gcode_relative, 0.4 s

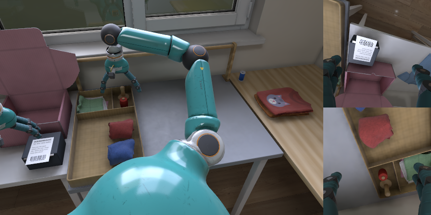R 510 -238 179, 3 -3 -100, 68 73 0, 126, tips 0 -76 145, 12 74 146, -12 75 146. L 454 174 226, 34 0 -94, 24 97 9, 126, tips 0 75 145, 12 -73 146, -12 -74 146. Base. Camera -166 115 721, 58 -49 -65, -65 -76 0

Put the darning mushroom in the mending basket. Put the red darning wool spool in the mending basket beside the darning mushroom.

T1 G91 G1 X-22.2 Y10.6 Z11.8 A-0.2 B-0.5 C3.6 S126.1
